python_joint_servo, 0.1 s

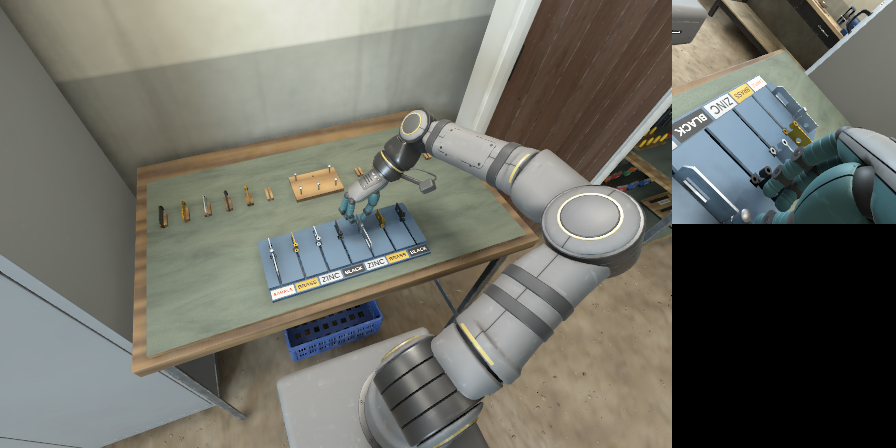R joints 81 56 79 101 -15 71 -91, 417 -55 73, -1 7 -100, -1 100 7, 11, tips 13 28 105, 20 52 105, 5 51 105. Torso joints 508. Base. Camera 10 134 623, 58 -20 -79, -32 -95 0
arm.servo_j([1.409, 0.985, 1.377, 1.769, -0.269, 1.232, -1.584])
arm.gripper.move(0.011)
arm.move_thumb(0.013, 0.028, 0.105)
arm.move_index(0.020, 0.052, 0.105)
arm.move_middle(0.005, 0.051, 0.105)
torso.move(0.508)
base.move(0.000, 0.000, 0.000)

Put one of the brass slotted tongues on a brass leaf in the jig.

arm.servo_j([1.250, 0.993, 1.360, 1.719, -0.275, 1.128, -1.527])
arm.gripper.move(0.021)
arm.move_thumb(0.013, 0.022, 0.105)
arm.move_index(0.020, 0.055, 0.105)
arm.move_middle(0.005, 0.056, 0.105)
